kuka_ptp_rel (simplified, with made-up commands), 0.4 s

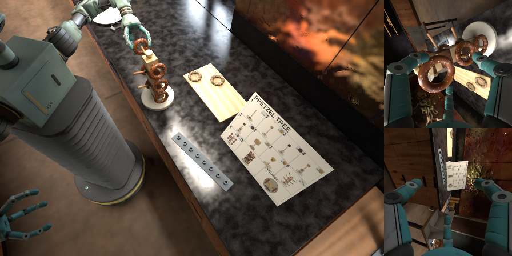R joints 103 124 -102 124 -49 60 126, 297 -393 1166, 63 71 -30, 56 -16 81, 112, tips 0 -64 147, 56 32 147, -56 31 147. L joints 122 116 -98 126 -80 85 137, 304 393 1178, 52 -62 -59, -60 22 -77, 92, tips 0 60 146, 46 -22 147, -45 -22 147. Torso joints 447. Base. Camera 790 -370 1888, -13 48 -87, 96 27 1

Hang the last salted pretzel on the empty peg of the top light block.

R: GRIP(111.9)
L: PTP_REL {A1 0.06, A2 -1.95, A3 -3.90, A4 1.76, A5 -0.62, A6 -6.09, A7 3.99}
L: GRIP(77.1)
